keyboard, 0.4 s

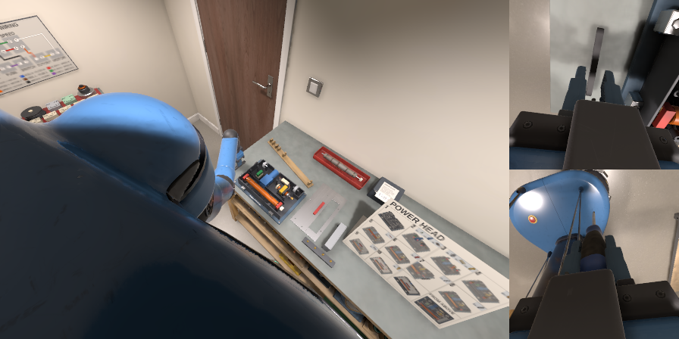R 234 931 -145, 0 100 0, 66 0 -75, 30. L -98 855 629, 7 100 7, 71 0 -71, 23. Base. Head 44 56. Camera 1728, 0 83 56, 100 0 0

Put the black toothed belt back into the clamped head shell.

R> x30 L> f25 w1
